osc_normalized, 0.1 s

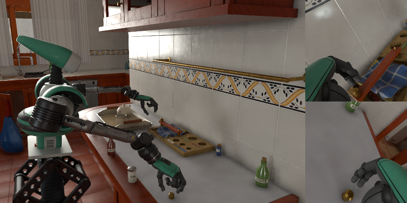R 359 -564 40, 3 -2 -100, 82 -58 3, 41, tips 15 19 124, 23 76 125, 6 75 125, -10 40 66, -21 39 59. L 619 134 135, 24 -32 -91, -79 48 -38, 39, tips 14 -20 125, 23 -73 126, 6 -74 126, -10 -40 66, -21 -39 59. Base. Camera -86 -1312 591, 43 87 -23, 90 -45 -1

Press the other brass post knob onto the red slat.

[0.001, 0.000, -0.020, 0.000, 0.000, 0.000, 0.26, -0.006, -0.048, 0.006, 0.000, 0.018, 0.000, 0.000, 0.017, 0.006, 0.000, 0.000, 0.018, 0.001, 0.000, 0.018, 0.000, 0.000, 0.000, 0.000, 0.000, 0.000, 0.19, 0.000, 0.000, 0.000, 0.000, 0.000, 0.000, 0.000, 0.000, 0.000, 0.000, 0.000, 0.000, 0.000, 0.000, 0.000, 0.000, 0.000, 0.000]
